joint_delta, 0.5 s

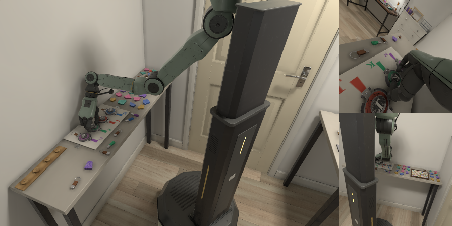R joints -43 34 59 39 -93 -92, 415 487 15, -1 4 -100, -73 69 4, 23, tips 22 27 129, 23 85 130, 8 52 88, -13 49 77. Torso joints 714. Base. Camera -522 680 787, 64 -48 -60, -58 -81 3

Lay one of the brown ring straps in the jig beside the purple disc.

R500499518501487511500t500501500i501500500m500500501r500499503 B500500500
